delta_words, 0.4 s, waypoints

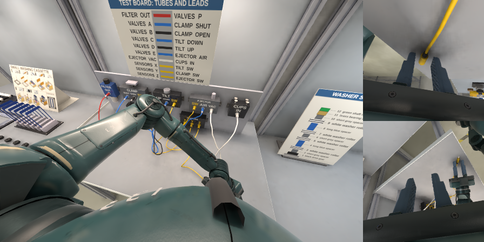R 482 309 29, -28 92 27, -69 1 -73, 28. L 205 572 77, 39 81 -43, 76 -1 66, 28. Base. Head 15 45. Camera 590, 0 71 71, 100 0 0

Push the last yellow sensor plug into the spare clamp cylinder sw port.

R right 0 L down 6 away 1 tipaway 0 close 28 B500500500
